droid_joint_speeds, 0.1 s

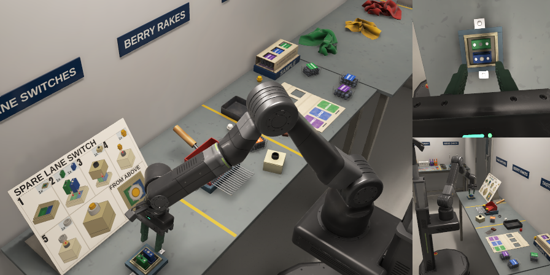R joints -54 49 72 13 49 136, 439 484 80, -2 25 -97, 100 1 -2, 47. Torso joints 437. Base. Camera -202 979 1183, 49 -57 -66, -76 -65 0

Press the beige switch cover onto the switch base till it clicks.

[0.42, -0.43, 0.54, 0.97, -0.28, -1.10, 0.21, 0.000, 0.000, 0.000, 0.00]
